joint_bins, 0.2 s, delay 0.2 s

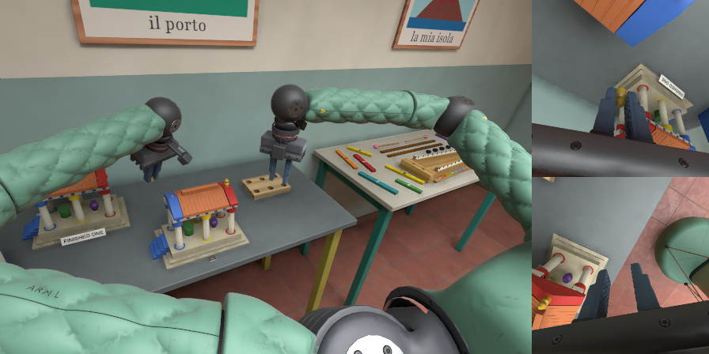R joints 101 12 -86 106 -78 93 -51, 596 188 225, 0 0 -100, -55 -83 0, 27. L joints 123 77 -116 118 78 -89 82, 680 532 190, 25 24 -94, -68 73 0, 12. Torso joints 470. Camera -58 411 651, 82 -23 -53, -21 -97 9

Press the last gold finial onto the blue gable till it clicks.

128 128 128 128 128 128 128 63 130 136 135 145 133 127 110 0 128
